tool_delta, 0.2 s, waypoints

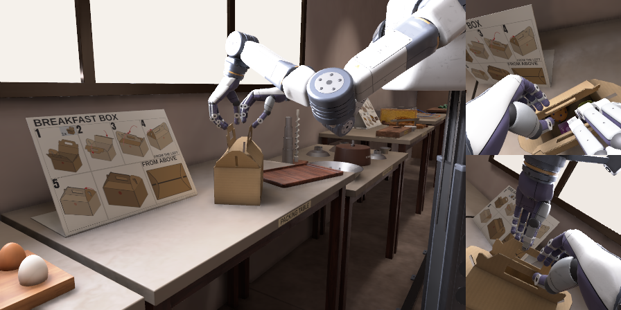R 53 105 1099, -46 88 -15, -89 -44 11, 21, tips 15 29 125, 21 65 126, 4 64 126, -13 65 122, -28 66 109. L -7 105 1061, 33 94 13, 94 -31 -11, 20, tips 15 -29 125, 21 -64 125, 4 -64 125, -12 -65 122, -27 -67 109. Base. Camera 1138, 0 19 98, 100 0 0

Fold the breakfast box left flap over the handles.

R501501495501500500499t500500500i500500500m500500500r500500500l500500500 L500501494500500500499t500500500i500501499m500500500r500500500l500500500 B500500500
